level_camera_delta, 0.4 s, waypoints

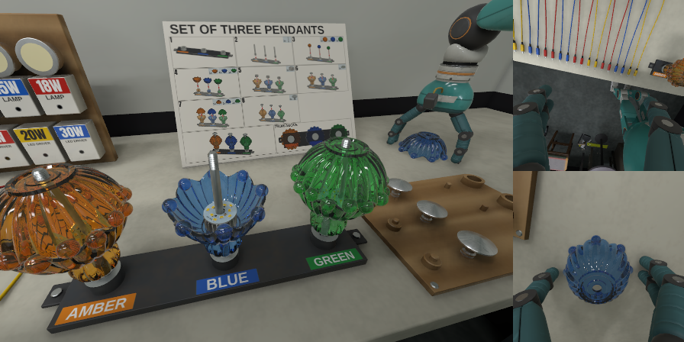R 396 224 464, 0 100 -1, -61 1 79, 116, tips 0 -67 145, 12 66 146, -12 66 147. L -424 -51 13, 0 100 0, 93 0 37, 126, tips 0 75 145, 12 -74 147, -12 -74 147. Base. Head -18 32. Camera 241, 0 53 85, 100 0 0

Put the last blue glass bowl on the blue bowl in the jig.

R500501500500500500477t500514500i500488500m500489500 B500500500
